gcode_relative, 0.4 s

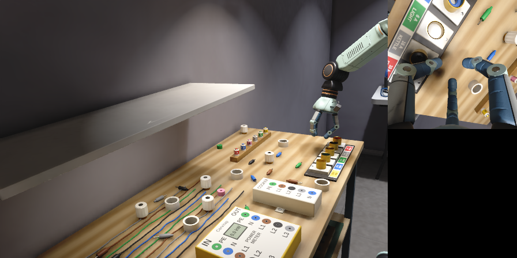R 399 -58 89, 14 29 -95, 98 9 17, 41, tips 0 -29 147, 24 14 146, -25 15 146. Base. Camera 114 1143 514, 58 -76 -30, -81 -58 -9

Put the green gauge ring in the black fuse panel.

G91 G1 X93.8 Y24.5 Z-1.5 A0.3 B-2.5 C-10.4 S40.7
